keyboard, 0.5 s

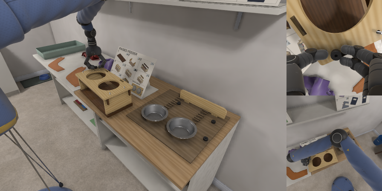R -361 530 1168, 0 100 0, -99 0 -16, 26, tips 0 -25 159, 15 24 160, -15 24 160. Base. Camera 685, 0 56 83, 100 0 0

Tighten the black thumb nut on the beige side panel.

> a2 r1 w2 q58
